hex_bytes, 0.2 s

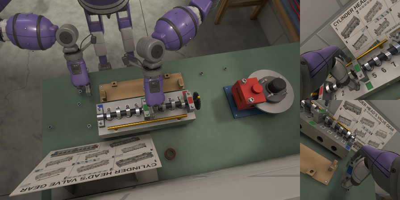R -237 763 358, 0 100 0, 18 0 -98, 47, tips 15 4 125, 15 88 125, 6 45 63, -10 43 56. L 20 704 258, 1 100 0, -18 0 98, 57, tips 15 3 124, 15 -95 125, 6 -43 74, -10 -40 66. Base. Camera 868, 2 93 36, 100 -3 0

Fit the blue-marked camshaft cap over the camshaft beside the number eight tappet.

86D9AC66C800800800AB28008008008008008008008008008008008007268507AA800800800688800800800800800800800800800800800800800800800
